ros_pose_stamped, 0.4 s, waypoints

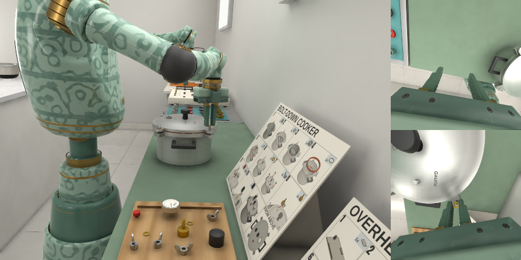R 448 -109 167, 0 0 -100, 96 26 0, 14. L 411 329 254, 0 0 -100, -13 -99 0, 60. Base. Camera 242 -1114 422, 15 95 -27, 99 -14 4
right_pose: {position: {x: 0.4475, y: -0.1090, z: 0.1670}, orientation: {x: 0.606, y: 0.795, z: 0.002, w: 0.001}}
right_gripper: {position: 0.0138}
left_pose: {position: {x: 0.4114, y: 0.3293, z: 0.2540}, orientation: {x: -0.998, y: 0.064, z: 0.002, w: 0.001}}
left_gripper: {position: 0.0602}
base: {forward: 0.0000, left: 0.0000, turn_left: 0.000}

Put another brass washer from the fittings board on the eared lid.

right_pose: {position: {x: 0.4467, y: -0.1087, z: 0.1635}, orientation: {x: 0.610, y: 0.792, z: 0.001, w: 0.000}}
right_gripper: {position: 0.0000}
left_pose: {position: {x: 0.4114, y: 0.3285, z: 0.2536}, orientation: {x: -0.998, y: 0.064, z: 0.001, w: 0.003}}
base: {forward: 0.0003, left: -0.0002, turn_left: 0.000}
